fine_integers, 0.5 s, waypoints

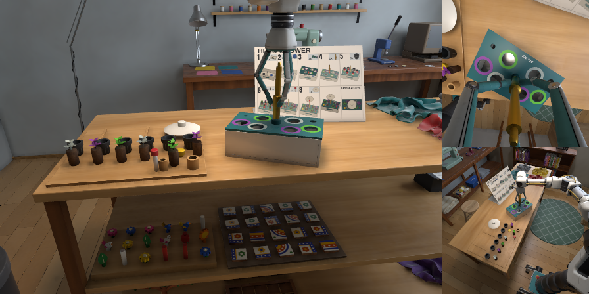R 549 -557 158, 0 1 -100, -39 -92 -1, 19, tips 0 -16 198, 13 8 198, -15 7 199. Base. Camera -301 -303 408, 91 -9 -41, -11 -99 -2
54882,-55678,15761,-30729,6206,58,1921,0,-1612,19783,1341,754,19805,-1475,742,19861,0,0,0

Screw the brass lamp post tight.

54844,-55697,15878,-26889,16097,77,460,0,546,18992,-1339,-578,18600,1342,-1097,18482,-1,-3,0
